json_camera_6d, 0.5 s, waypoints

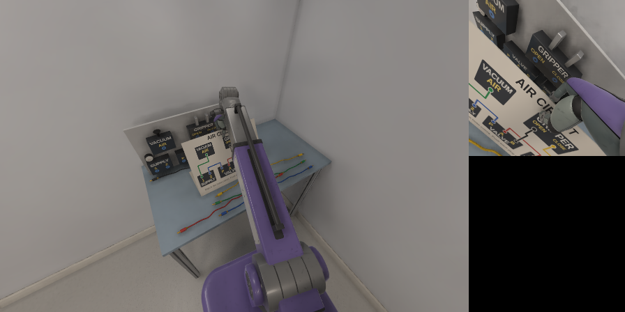R -60 -110 851, 19 84 50, -57 -32 76, 0, tips 16 42 120, 20 56 121, 4 53 123, -13 54 119, -28 56 107. Base. Camera 775, 0 -70 -72
{"arm": {"position": [-0.060, -0.110, 0.851], "rotation": [-0.799, 0.431, -0.420, -0.570, -0.319, 0.758], "gripper": 0.000, "thumb": [0.016, 0.042, 0.120], "index": [0.020, 0.056, 0.121], "middle": [0.004, 0.053, 0.123], "ring": [-0.013, 0.054, 0.119], "little": [-0.028, 0.056, 0.107]}, "base": [0.000, 0.000, 0.000]}

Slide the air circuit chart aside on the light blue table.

{"arm": {"position": [-0.060, -0.110, 0.852], "rotation": [-0.800, 0.430, -0.419, -0.569, -0.319, 0.758], "gripper": 0.000, "thumb": [0.021, 0.076, 0.099], "index": [0.020, 0.038, 0.114], "middle": [0.005, 0.036, 0.114], "ring": [-0.012, 0.047, 0.116], "little": [-0.027, 0.055, 0.107]}, "base": [0.000, 0.000, 0.000]}
